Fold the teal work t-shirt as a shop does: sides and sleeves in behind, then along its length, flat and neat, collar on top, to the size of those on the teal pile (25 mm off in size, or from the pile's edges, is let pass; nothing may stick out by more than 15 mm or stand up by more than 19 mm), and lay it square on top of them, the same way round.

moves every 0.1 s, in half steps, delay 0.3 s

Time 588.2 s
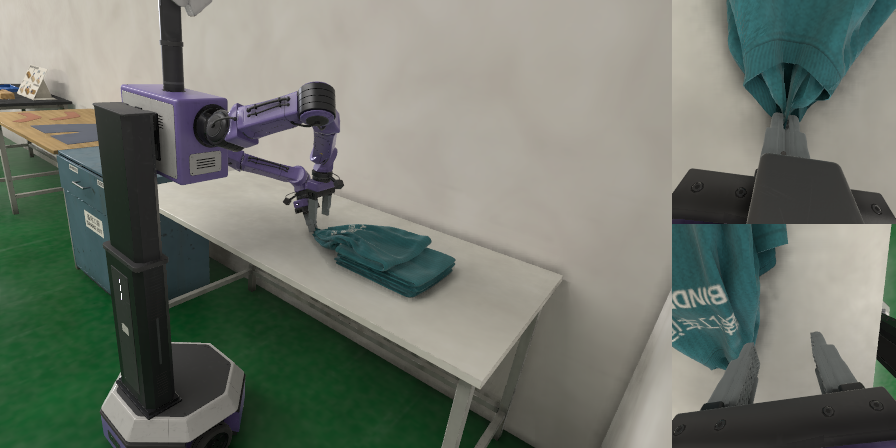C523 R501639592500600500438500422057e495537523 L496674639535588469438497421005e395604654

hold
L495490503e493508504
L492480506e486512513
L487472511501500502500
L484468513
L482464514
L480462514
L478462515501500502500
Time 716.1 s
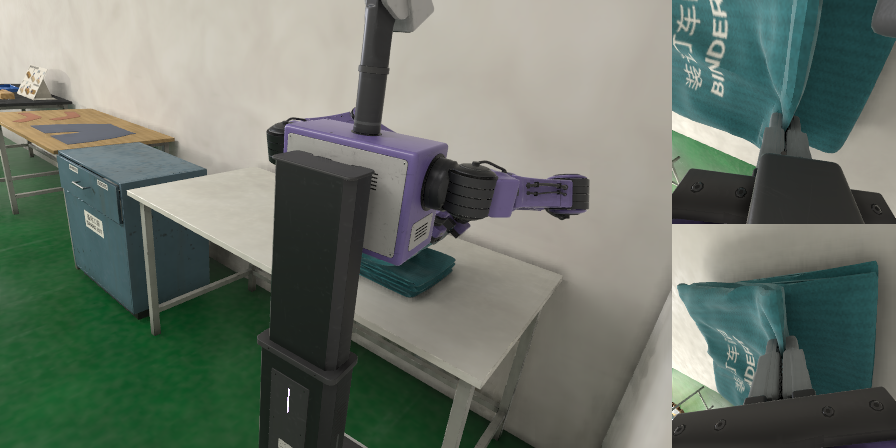C523 R600649580459585534567553449007e646570487 L577649553470594518570534437007e529558578

R519524480 L519522480505496497500
R518522480497502497500 L519520480505498497500
R517518482 L518518480505498497500
R515514481 L517514482504500499500
R515512483 L515512483504500499500
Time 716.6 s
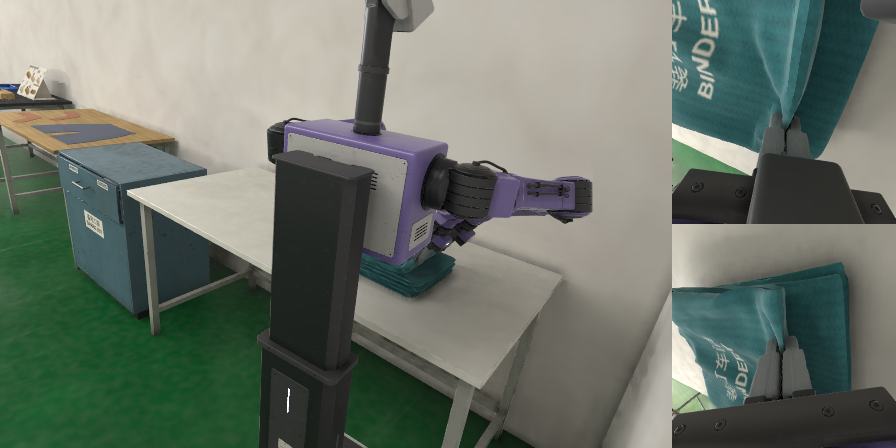C523 R604654576461586532566551445007e647571485 L582654549471593520571535440007e534562572

R515512483 L515510483
R512510486 L512508485504500499500e515516483
R509506490 L509506488e509512488
hold
hold
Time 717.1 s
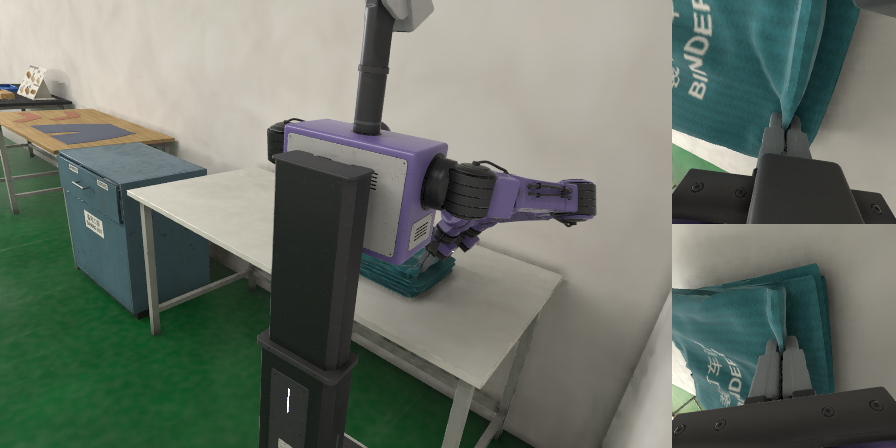C523 R607657572462587532567550445007e648572482 L585657545471593523572537441007e538564568

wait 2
R502500499 L503500497
R503498495 L503498495
R504496493 L504498493500500502500
R504496491 L506496491e506512493
R506498491 L507498489501500502500e503520495
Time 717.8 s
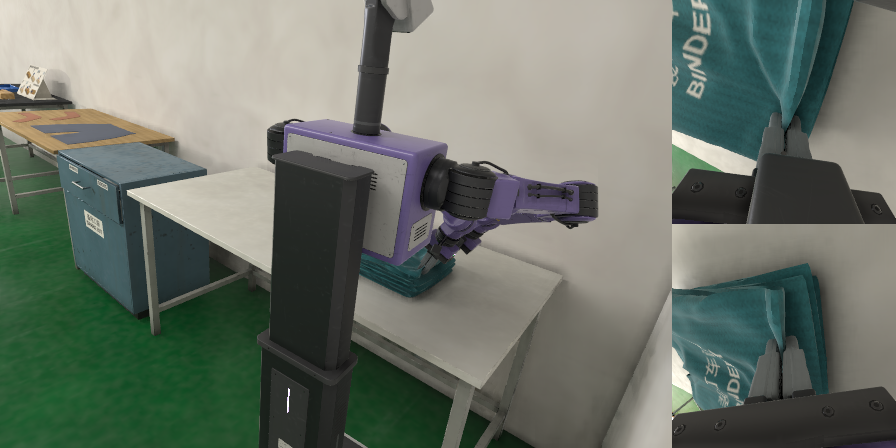C523 R608657571461586532567550445007e648572481 L586657544471593524572538441007e538565566

R507498489 L507498489e503522497
R506500491 L506500491501500502500e506522491
R504500493 L506500493e506522493
L503502495502500500500
L501502496
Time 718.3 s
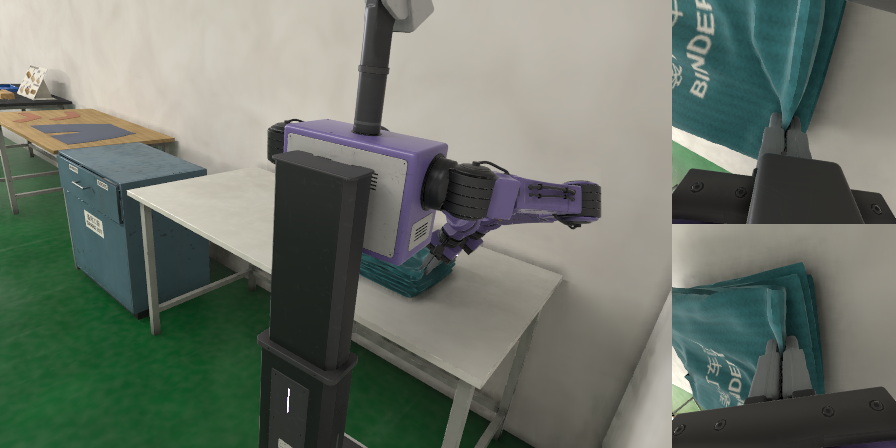C523 R609657569462587532567550445007e649572479 L587657542469592525571539442007e539568565

R500500498
hold
hold
hold
hold
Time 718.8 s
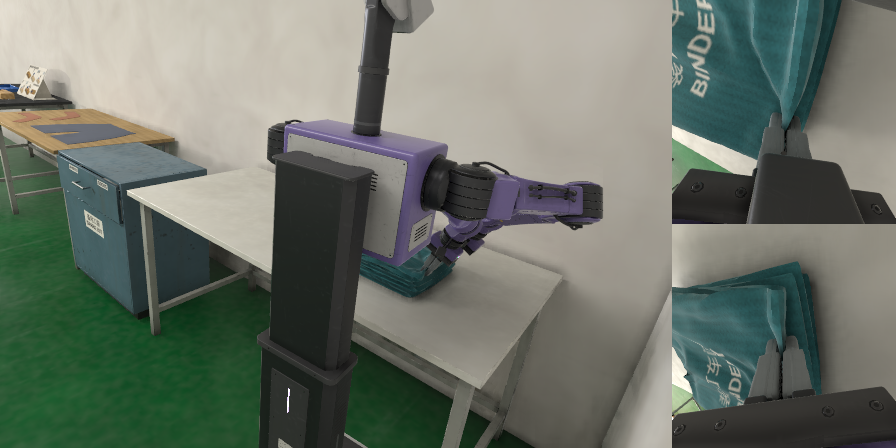C523 R610657569462587532567550445007e649572478 L587657541469591526571541442007e539569565

hold
R500500500
R500500500500498500503 L500500500500498500503
hold
R500498500500500500510 L500498500500500500509
R500496500 L500496500
R500494500500500500510 L500494500500500500510
R500494498 L500494500
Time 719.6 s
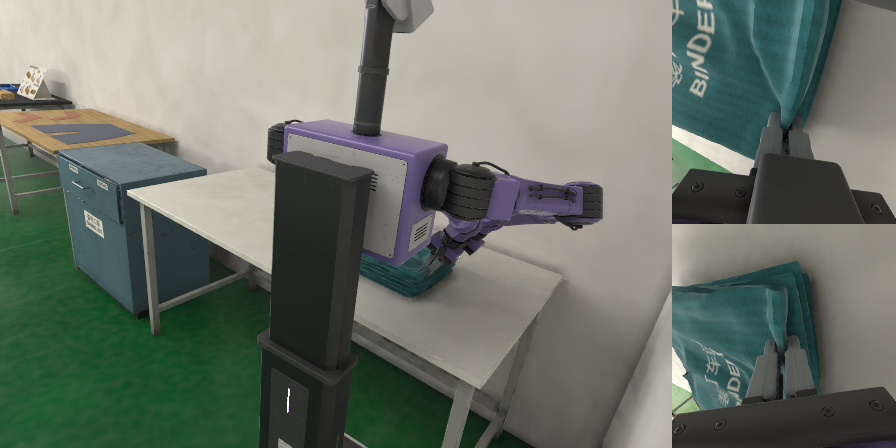C523 R610657569461587532567550445019e649572478 L587657541469591526571541442019e539569565

R500494498500500500509 L500494498500500500509
R502492499 L502492499
R502490499500500500507 L502490499500500500507
R502486499 L503486497
R503484497500500500506 L503484495500500500506
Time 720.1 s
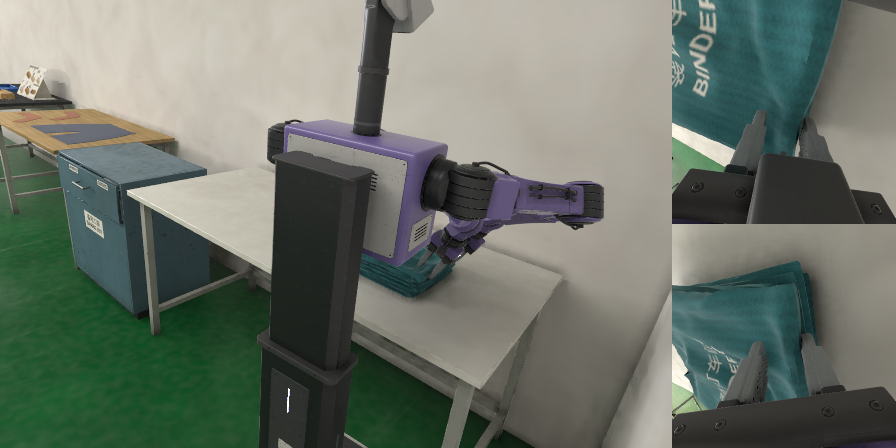C523 R610656568461587532567550445038e649571478 L588656541469591526571541442038e539568565

R505480495498500500500 L506480493498500500500
R508476494499500498500 L506478493
R507474496497500497500e502492490 L504474493499500498500e498488508
R506472500497500497500e501492494 L501472494499500498500
R503468503497500497500e500488500 L497468495497500497500
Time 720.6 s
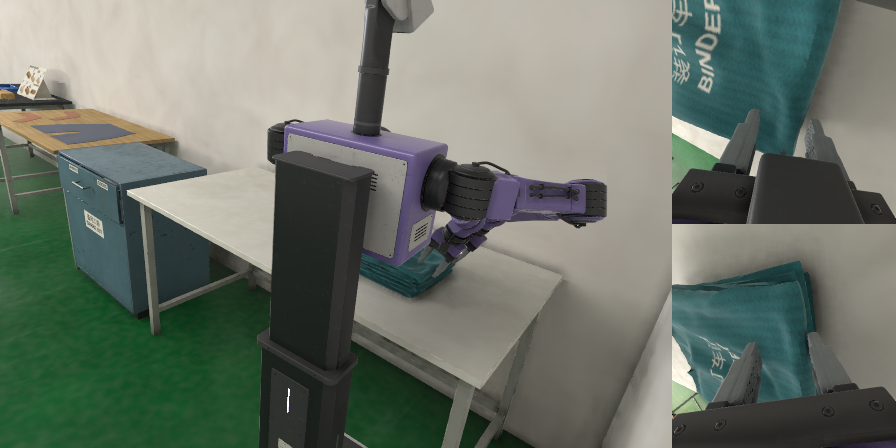C523 R611652568462587532567550445051e650569476 L589652540469592525571540442051e540566564

R504464507497500495500 L495466495497500497500
R504464509497500495500 L491462494497500497500
R505460512497500495500 L491460494e488472514
R505458512495500495500 L490458491499500498500e486474515
R505456514495500495500 L487458493499500498500
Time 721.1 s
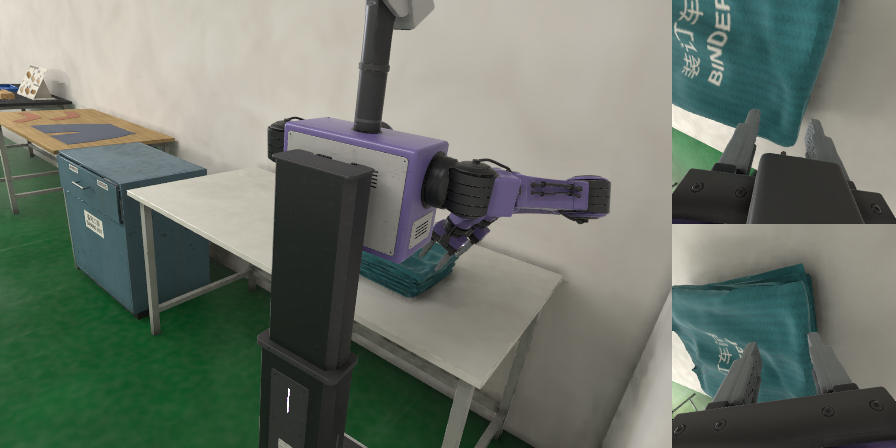C523 R612646568464588530569547444051e650566476 L588646539471593524572537441051e538562566

R504454517 L483454494499500498500
R500452523497500495500 L479454495
R498452526497500495500 L474452498
R495450530495500495500 L470450497498500500500e476464521
R494448533 L465448499e471462524
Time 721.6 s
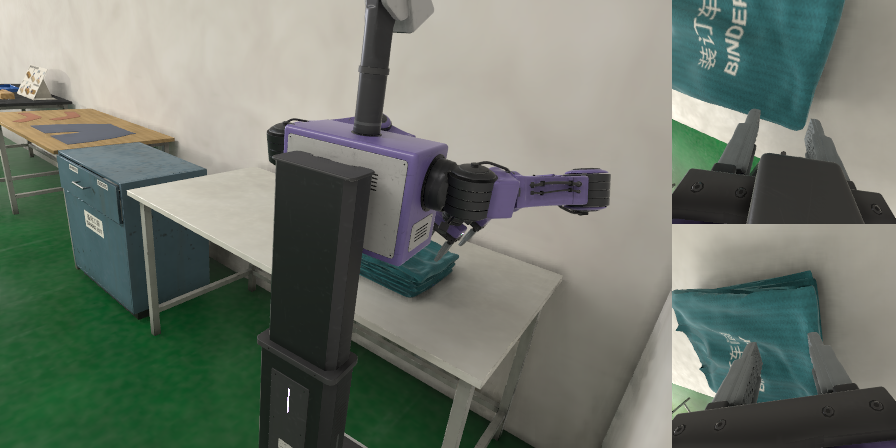C523 R613637571467590527570543443051e649562478 L585637538473594523573535441051e535555569

R493446537497500497500 L463446501e469462523
R491444543497500495500 L460444504e468458521
R489446543 L460446504
R490458531497500497500 L468460502
L481478501
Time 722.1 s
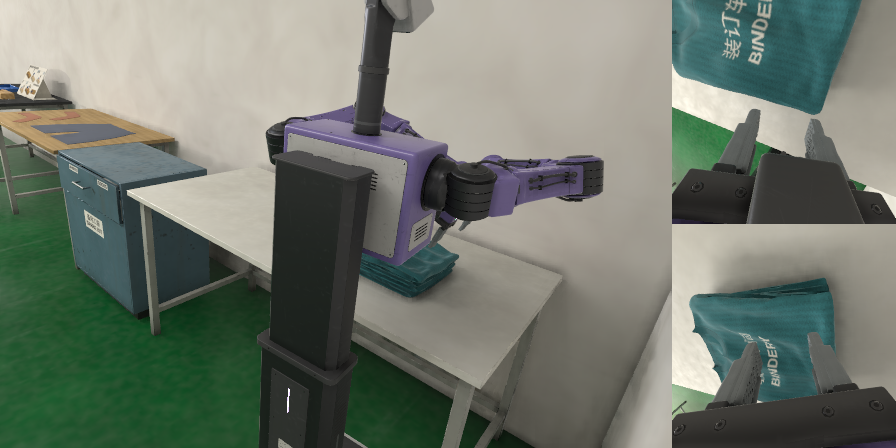C523 R612626578470592525571539442051e647557485 L578626537474594522573534441051e530547574

hold
hold
hold
R500500500
R501500496500504500500 L499500504498502500500
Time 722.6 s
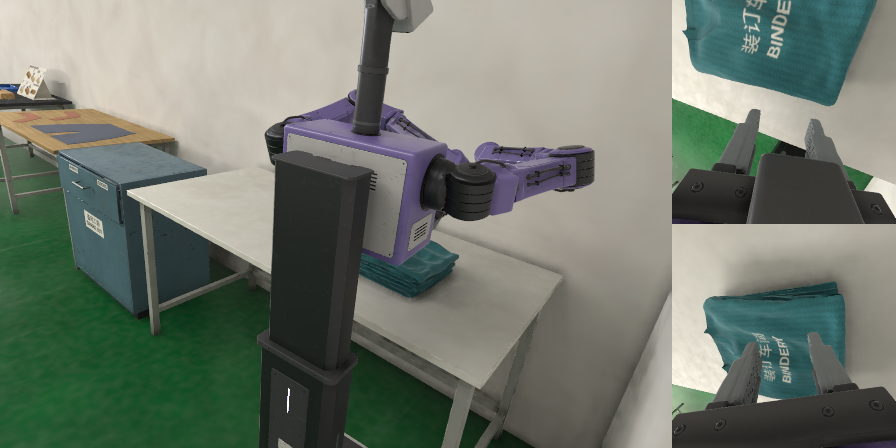C523 R611621582471593523572537441051e645554489 L574621538473594522573534441051e527543575

R507502489498510500500 L499502512499504498500
R512504478496516499500 L498504522497508497500
R518504471494520499500 L499504529497510497500
R521506464492524498500 L497504534495512497500
R522504462492528498500 L497504538493514496500e471522532
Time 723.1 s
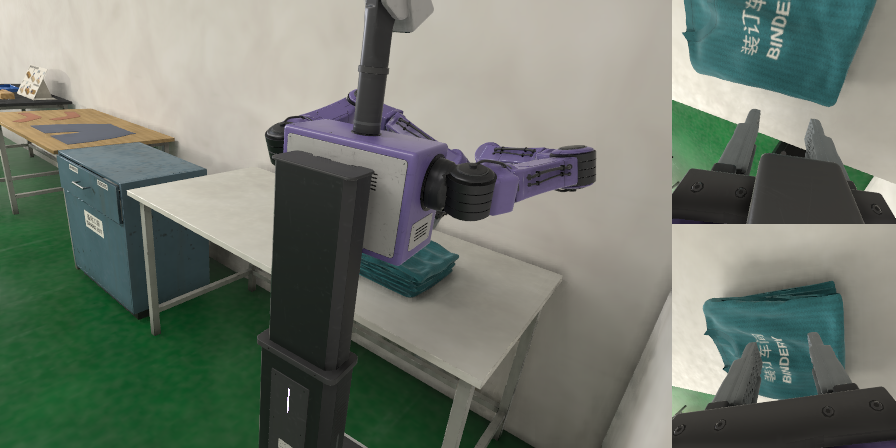C523 R612621581472593524569537438051e645553487 L574621539475594522572533439051e526543577

R523506456490532499500 L497506545493514496500e466526537
R524506454490534499500 L498506549493516496500e464528536
R527508449488536499500 L497508551493518496500e460524535
R530508446488538497500 L497508553493520494500e456528536
R531508442488540497500 L496508555491520494500e454532536
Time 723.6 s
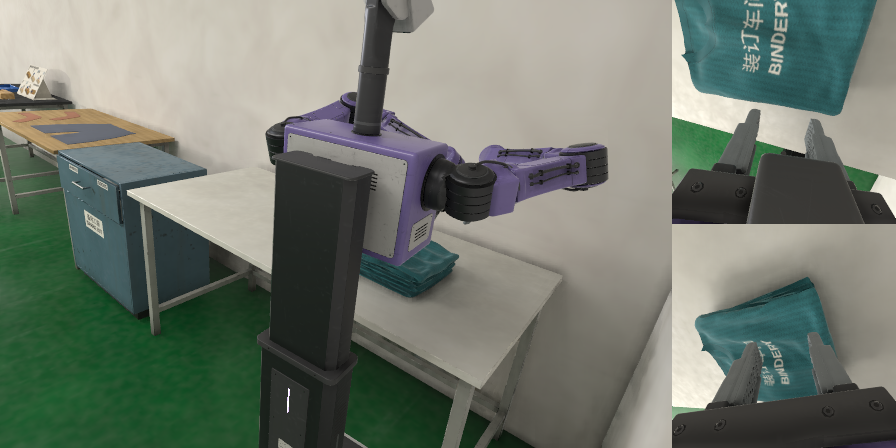C523 R616622573478595524555532423051e647550480 L574622548479596519566528431051e519547583

R532508440486544499500 L495506559491520494500
R534508438486544499500 L495508561491520496500
R534508438486546499500 L495508563491522496500
R535508437486546499500 L496510563491522494500
R533508434486546499500 L497508561491522494500e450538525
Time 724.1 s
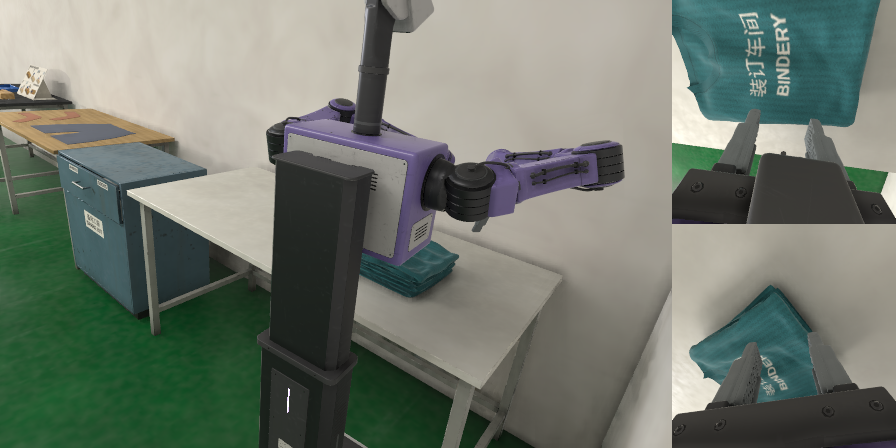C523 R623624561486597521530524408051e649547471 L574624559485598516556521420051e510553591

R533508434486544499500 L495508561491522494500
R533508436486544497500 L495508561491522494500
R534508438486544497500e500498459 L495508561491522494500
R532508438486544497500e500502459 L495508559491520494500
R531508442486542499500e501506463 L496508557491520496500
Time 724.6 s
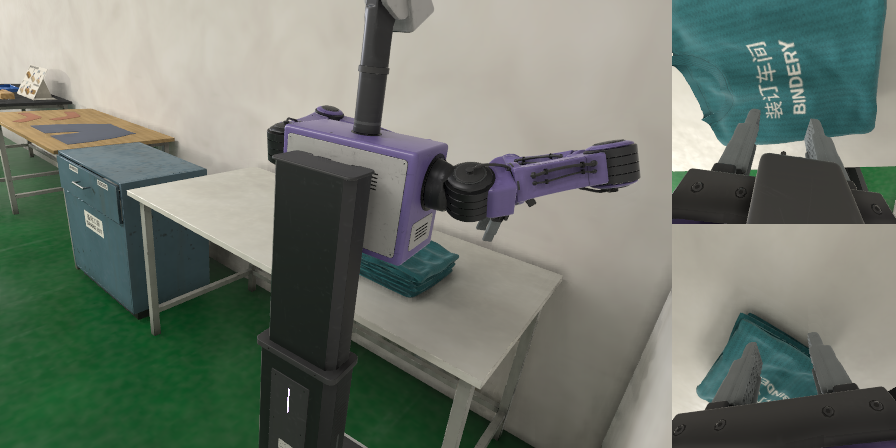C523 R630626548493599516499516401051e649545461 L573625572491599511543513411051e500560596

R529508443486540499500 L496508555493518496500
R528506447488536499500 L497506551493518496500
R525506449488534499500 L496506547493516494500
R524506454490532498500 L496504542493516494500e474524504
R521506458490530498500 L496506540495514497500
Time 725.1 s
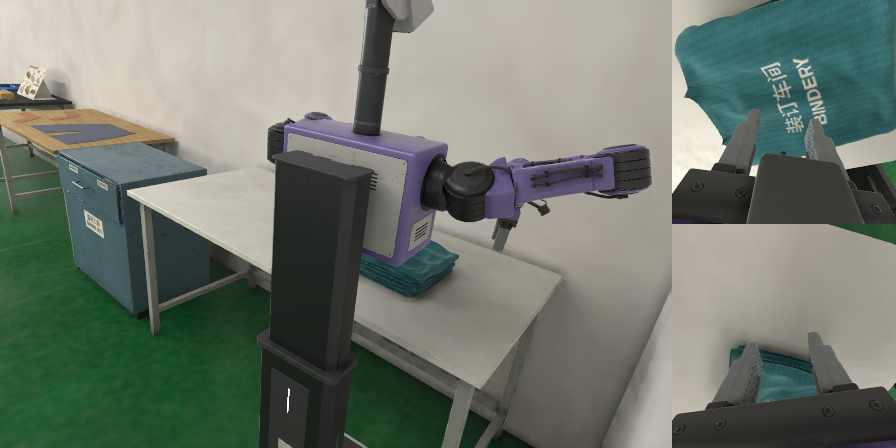C523 R636627535497600508470507405051e650546452 L572627584496600505531506405051e492565598

R518504463490526498500 L495506536495512497500
R517504467492522498500 L498504532497510497500
R513502474494518499500 L498502522497508497500
hold
L499500506
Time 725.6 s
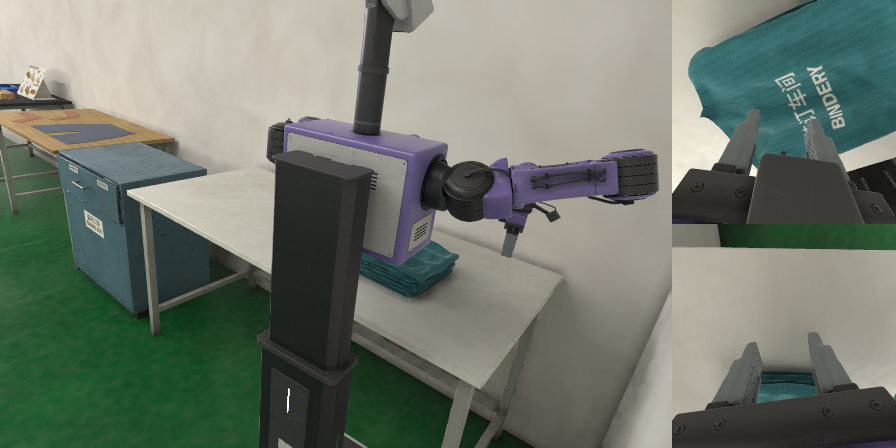C523 R640628527500600502451501413051e649546447 L572628592499600501521501402051e488569598

hold
hold
hold
hold
B500500497
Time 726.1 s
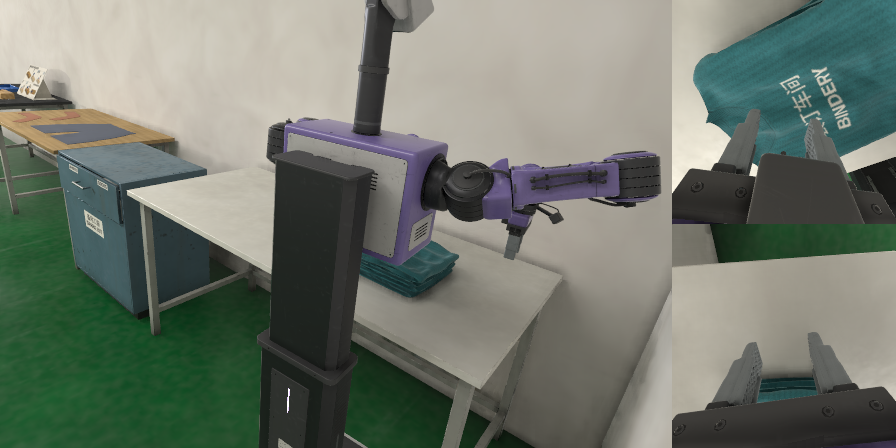C523 R641628525500600500447500415051e649547445 L571628593500600500519500402051e488570598

B499500491
B498500484
B497500477
R501500496 L503500497 B497500471
B496500465
L502500499 B496500459
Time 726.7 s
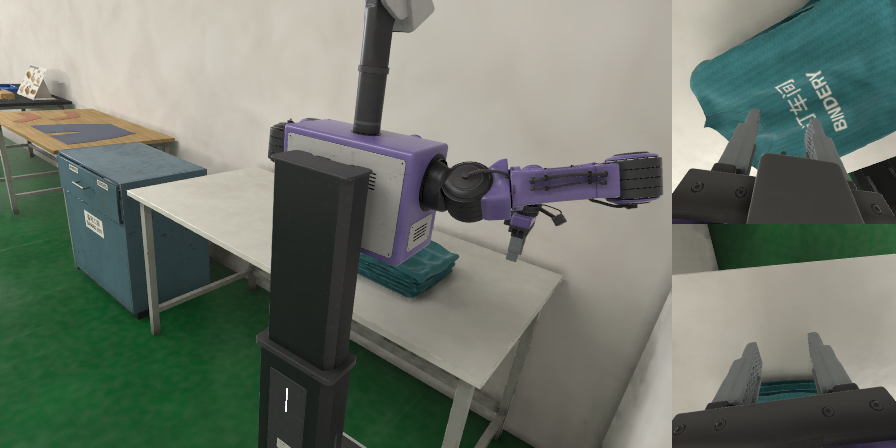C523 R643628519500600500443500418051e647547440 L576628591500600500515500401051e492570599

B495500453
B494500448
B493500443
B493500438
R499500498 B493500433
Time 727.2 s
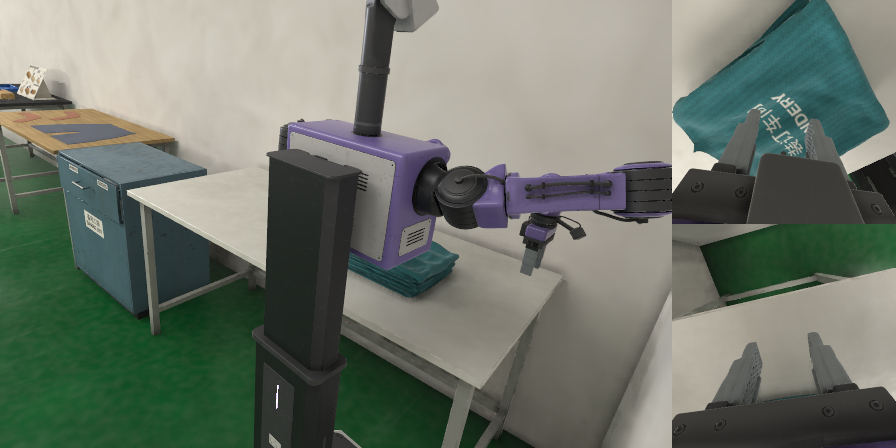C523 R646629497500600500431500428051e638547418 L592628578500600500499500400051e510570600

R500500498 L500500498500502500500 B492501429
B492501425
B491501422
B491501420
B491501418
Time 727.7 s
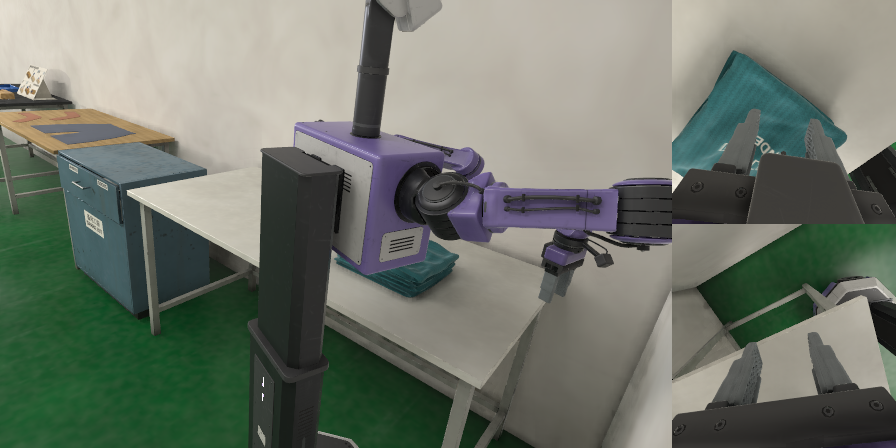C523 R645629461500600500415500447051e616547387 L612628554500600500474500403051e539570595

R498498500 B491501416
B490501414
B490501413
B490501413
R498500500 B491501414
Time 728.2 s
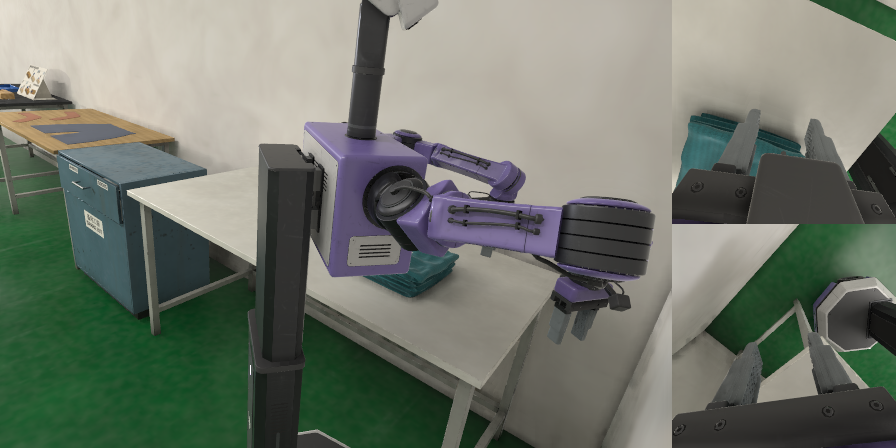C523 R630628420500600500403500475051e581547358 L627628518500600500446500416051e570570580

B491501415
B491501415
B490501417
B491501419
B491501422
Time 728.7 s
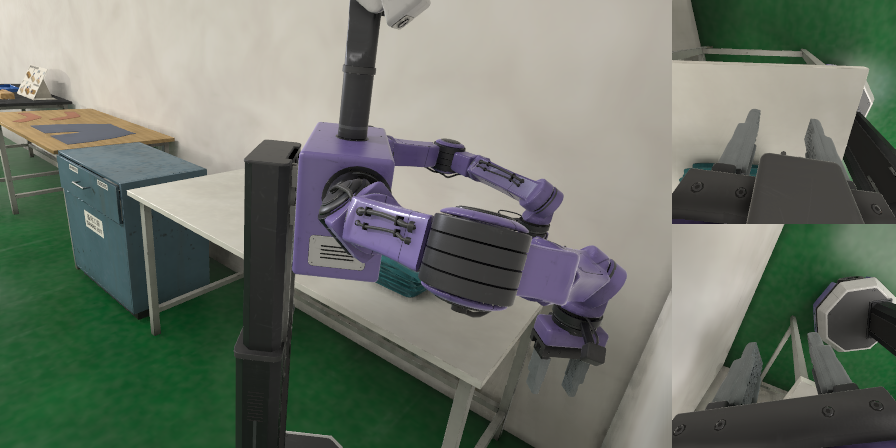C523 R603629384500600500400500507051e536547340 L631628478500600500422500438051e596570554

B492501425
B492501429
B493501433
B493501437
B494501442
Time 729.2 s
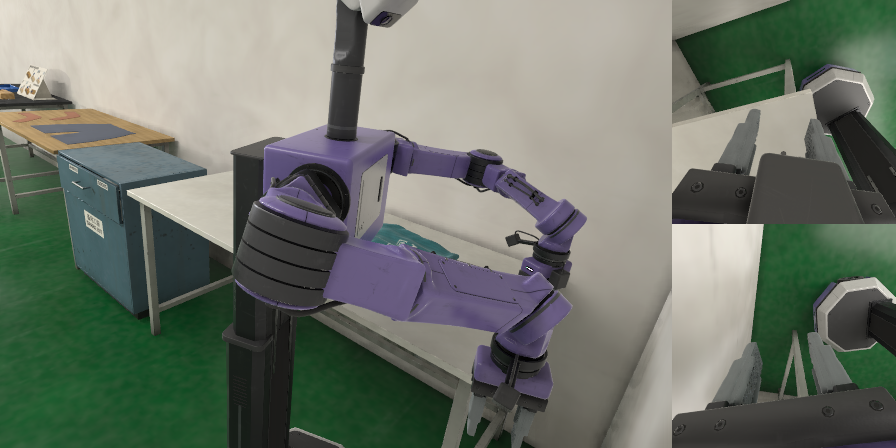C523 R570629361500600500406500535051e493547338 L623628443500600500407500462051e611570526

R501500502 B494501447
B495501452
L501500502 B495501458
B496501464
B497501470
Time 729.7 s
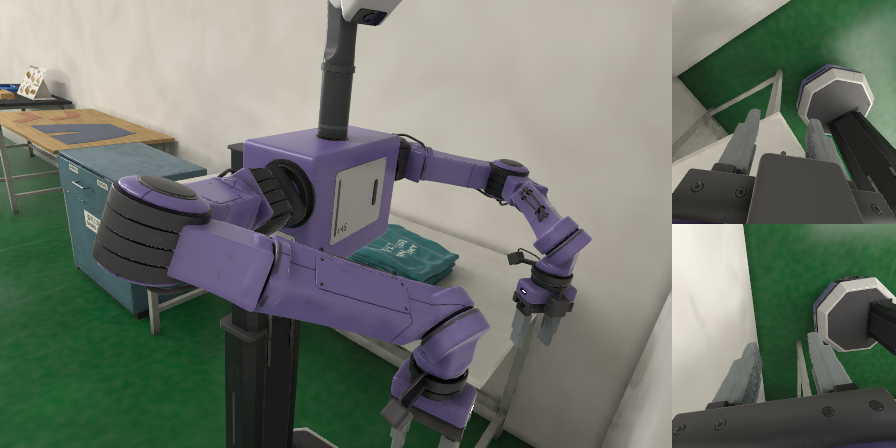C523 R542629350500600500416500554051e462547344 L611628419500600500402500483051e617570503

R502498500 B498500476
L502500500 B498500483
R504498501 L503500503500498500500 B499500489
hold
B496500499
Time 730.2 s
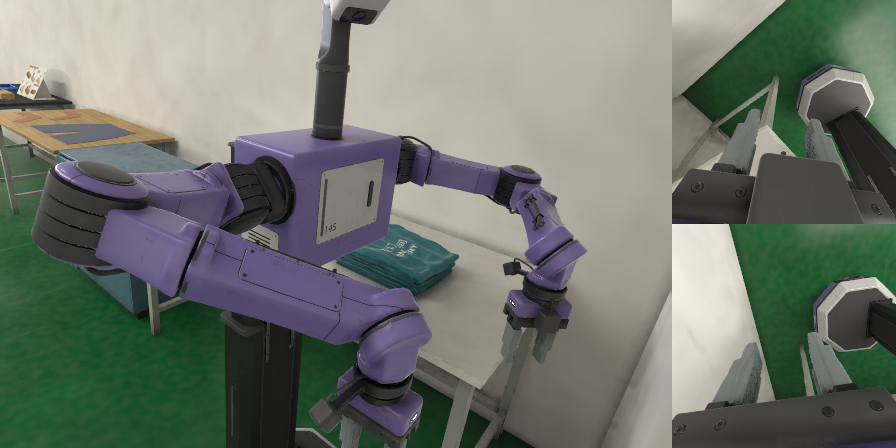C523 R528629347500600500422500562051e448547349 L604628409500600500400500493051e618570491

B489500500
R498500501 L498498501 B481500501
B473500502
B466500503
B459500504
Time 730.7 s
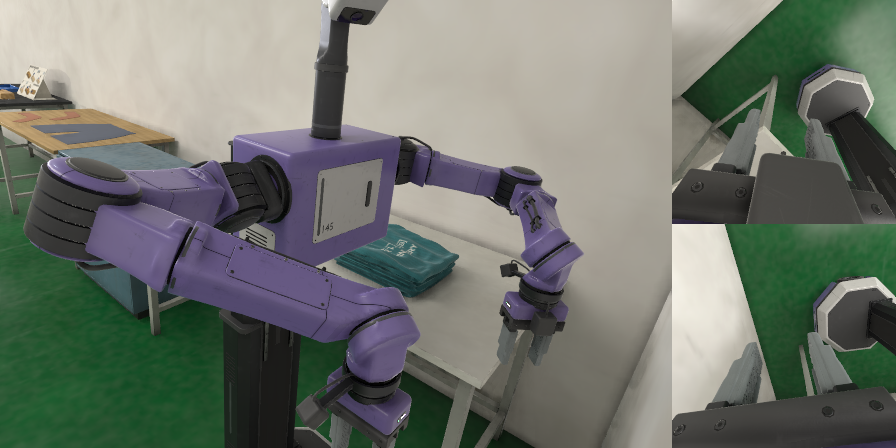C523 R524629349500600500423500564051e443547352 L600629410500600500400500493051e615570493

B452500504
B446500503
B441500502
B436500502
B433500502
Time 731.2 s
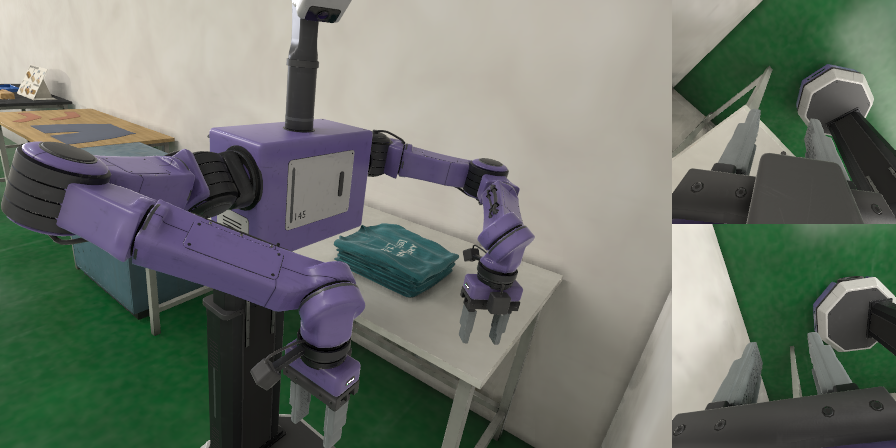C523 R507629365500600500423500563051e427547367 L583629425500600500400500493051e598569508

B430500502
B428500501
B427500501
B427500501
B428499502
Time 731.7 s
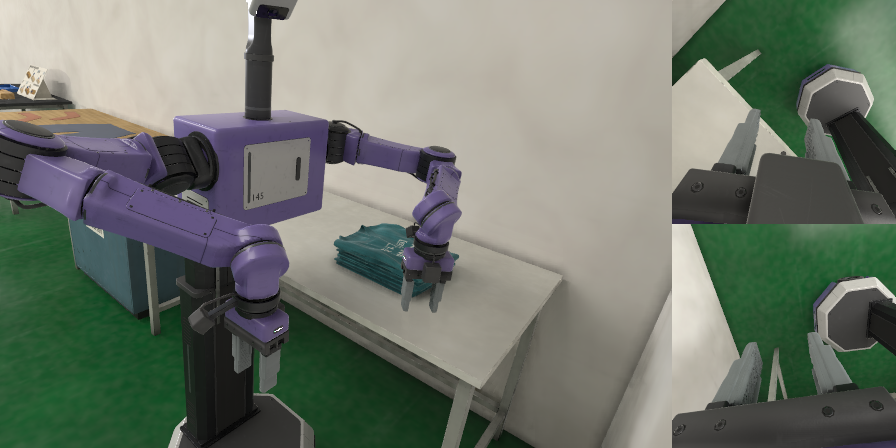C523 R479629388500600500422500563051e399547391 L556628449500600500400500493051e571569532

B430499502
B432500500
B435500498
B440500500
B445500501
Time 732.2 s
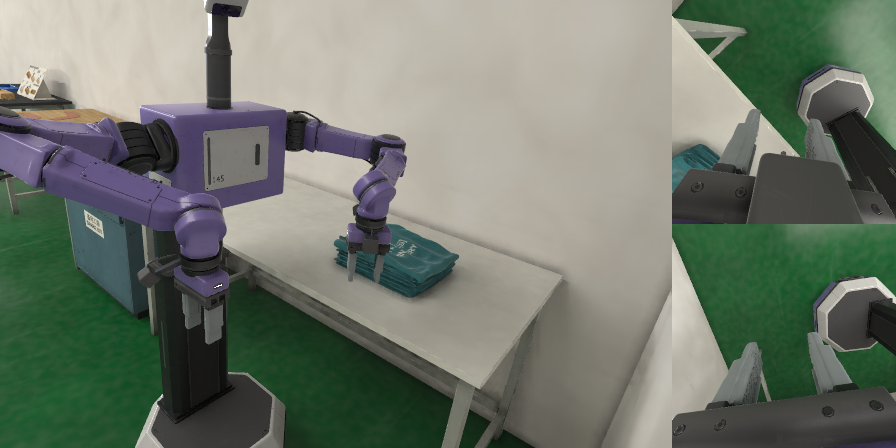C523 R451628414500600500422500563051e371547415 L527628475500600500400500493051e542569557

B451500500
B457500500
B464500500
B471500501
B478500500
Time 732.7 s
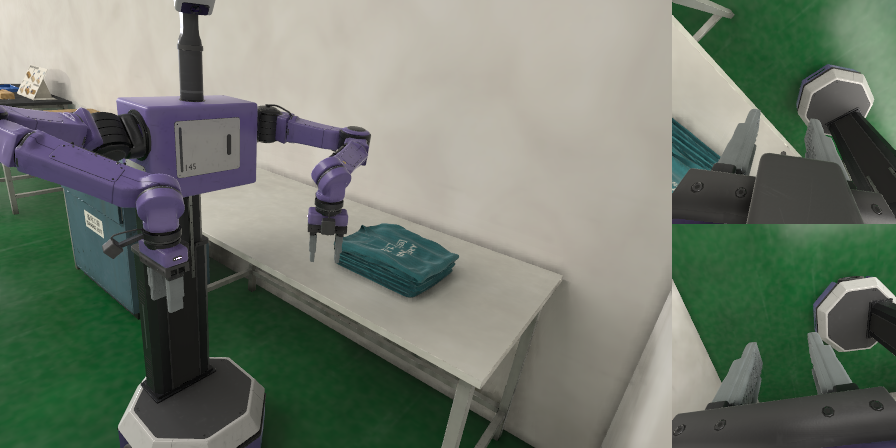C523 R429628432500600500422501563051e350547434 L505628493500600500400500493051e521569576

B486500500
hold
B499500505
B499500514
B498500527
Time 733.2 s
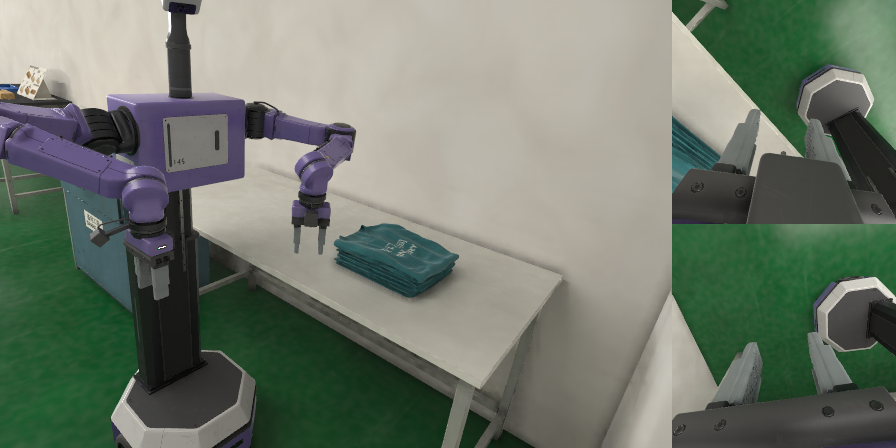C523 R422628439501600499422501563051e342547440 L498628501500600500400500492051e513569583

R501498504 B497500539
L500498506 B496499549
B495499558
B495499566
R502500500 B494499572
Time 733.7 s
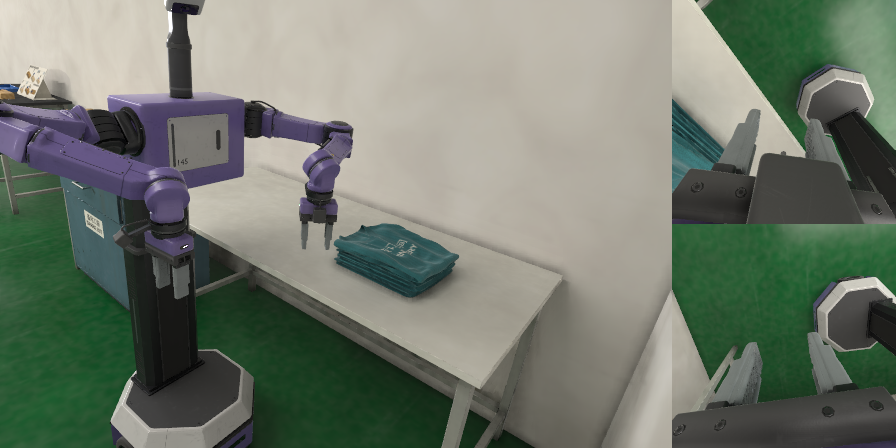C523 R435629444500600500416500554051e356546436 L504628513500600500402500481051e509569597

L500500502 B493499576
B493499579
B493499580
B493499579
L500500500 B494499576
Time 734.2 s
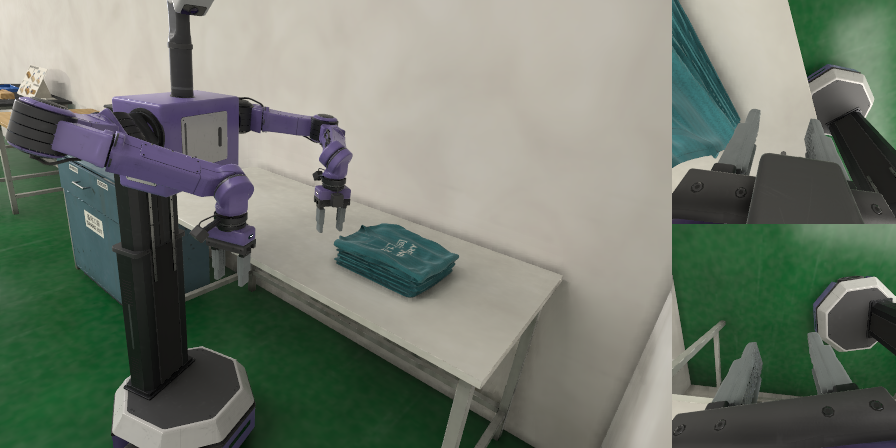C523 R463629462500600500404500529051e389546434 L511628548500600500410500456051e494569630

B494499572
B495499566
B495499558
B496499549
B497499539
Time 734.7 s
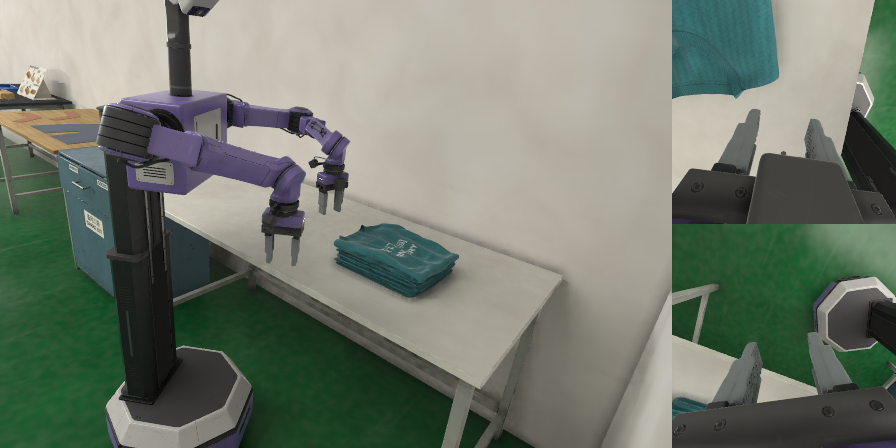C523 R486629488500600500400500502051e422546441 L508628584500600500426500433051e469569658

R499500498 L501500496 B498499528
L501500496 B498499517
R499500496 L501500494
hold
hold
